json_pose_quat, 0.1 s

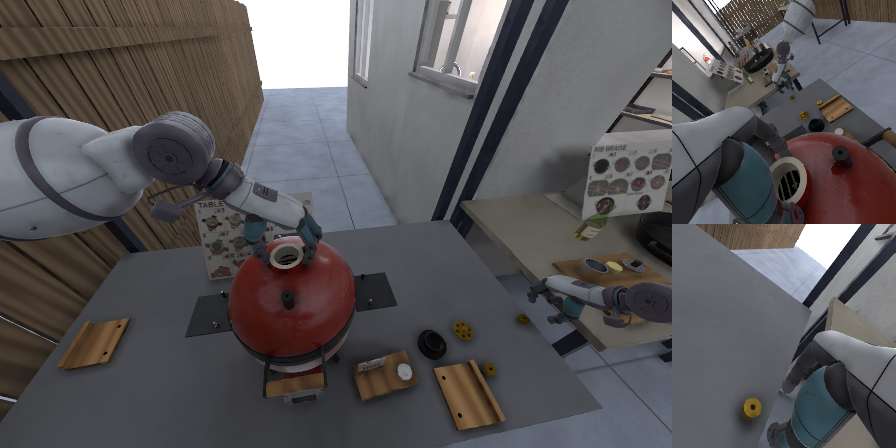R 657 -540 80, 1 0 -100, 91 40 0, 27, tips 21 25 153, 22 91 155, 9 54 93. L 465 177 384, 0 0 -100, -36 93 0, 59, tips 21 -18 154, 35 -97 155, 9 -97 155. Base. Head 12 41. Camera 189 18 732, 74 15 -66, 20 -98 0
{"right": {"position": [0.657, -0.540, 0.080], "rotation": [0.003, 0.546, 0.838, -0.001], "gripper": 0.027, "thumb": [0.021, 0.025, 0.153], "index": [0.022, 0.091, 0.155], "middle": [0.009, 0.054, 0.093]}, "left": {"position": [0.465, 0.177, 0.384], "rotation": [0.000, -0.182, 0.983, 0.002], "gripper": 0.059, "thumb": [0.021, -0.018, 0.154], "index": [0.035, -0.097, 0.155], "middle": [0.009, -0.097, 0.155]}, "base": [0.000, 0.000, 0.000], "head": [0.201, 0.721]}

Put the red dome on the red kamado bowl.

{"right": {"position": [0.656, -0.541, 0.081], "rotation": [0.004, 0.546, 0.838, 0.000], "middle": [0.009, 0.053, 0.092]}, "left": {"position": [0.465, 0.177, 0.387], "rotation": [-0.001, -0.182, 0.983, 0.002], "gripper": 0.044, "thumb": [0.026, -0.069, 0.137], "index": [0.032, -0.070, 0.148], "middle": [0.008, -0.072, 0.147]}, "head": [0.199, 0.721]}
